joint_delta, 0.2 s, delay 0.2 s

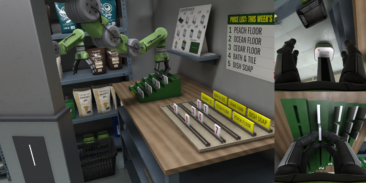R joints 27 40 11 51 133 130 -10, 585 -458 133, -1 1 -100, -43 90 2, 3, tips 19 -10 147, 18 9 147, -18 6 146, -18 -8 146. L joints -10 34 28 44 49 -133 149, 639 102 167, 0 0 -100, 0 -100 0, 126, tips 18 74 147, 18 -74 147, -18 -74 147, -18 74 147. Torso joints 794. Base. Camera -852 -596 503, 93 20 -31, 18 -98 -9

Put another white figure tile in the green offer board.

R502490531507468549465514t500493500i500508499m500509500r500493500 L500499501501501499501500 B500500500
